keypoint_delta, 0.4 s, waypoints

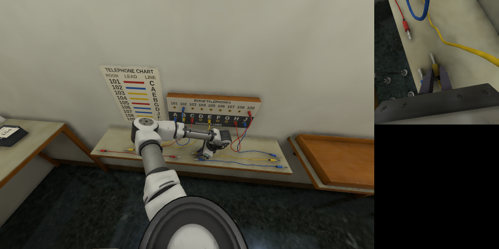R 70 666 407, -48 87 15, 28 -1 96, 16. Base. Camera 682, 0 71 70, 100 0 0

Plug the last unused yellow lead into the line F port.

R501489501505500513495500483 B500500500
